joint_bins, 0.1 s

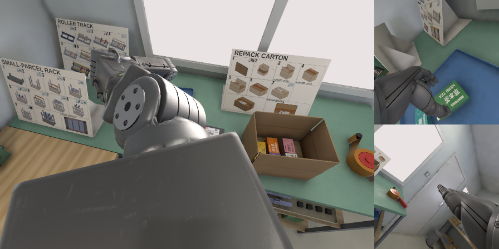R joints -5 77 -23 104 30 13 37, 504 -339 1100, 56 31 -77, 67 37 64, 25, tips 47 87 63, 22 121 82, 4 129 85, -15 122 82, -34 104 71. L joints -50 60 23 68 54 -70 127, 85 694 904, 12 -7 -99, 87 -47 14, 57, tips 12 -5 105, 17 -74 105, 3 -74 105, -11 -75 102, -23 -75 91. Torso joints 919. Base. Head 75 57. Camera 69 69 1576, 14 53 -83, 97 -26 0

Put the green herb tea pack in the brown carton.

128 128 128 128 128 128 128 80 128 128 128 128 128 128 128 128 128 128 128 128 128 128 128 137 126 121 121 125 131 127 208 128 128 128 128 128 128 128 128 128 128 128 128 128 128 128 128 128 128 128 128 128
